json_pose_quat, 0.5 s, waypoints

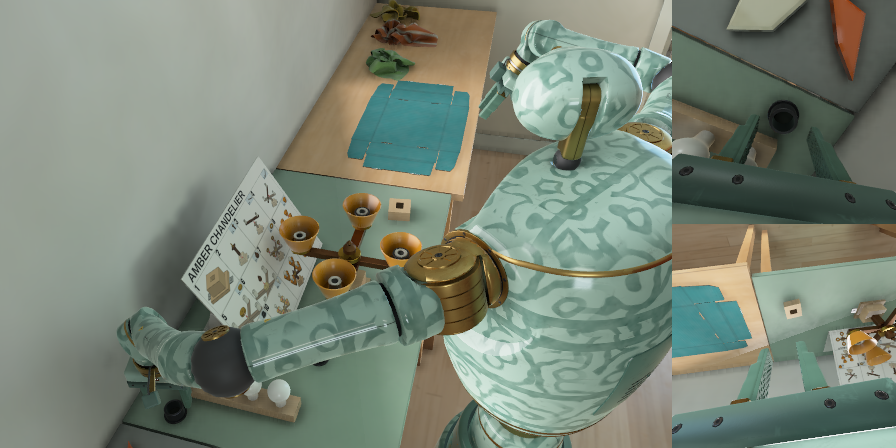R 478 -367 327, 35 33 -88, -68 73 0, 31. L 434 565 51, 1 0 -100, 68 74 1, 59. Base. Camera -279 684 1047, 60 -46 -66, -63 -78 -3
{"right": {"position": [0.478, -0.367, 0.327], "rotation": [0.231, -0.356, 0.901, 0.089], "gripper": 0.031}, "left": {"position": [0.434, 0.565, 0.051], "rotation": [0.004, 0.363, 0.932, 0.001], "gripper": 0.059}, "base": [0.000, 0.000, 0.000]}

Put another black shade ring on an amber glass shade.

{"right": {"position": [0.478, -0.367, 0.326]}, "left": {"position": [0.433, 0.565, 0.032], "rotation": [0.000, 0.363, 0.932, 0.000]}}
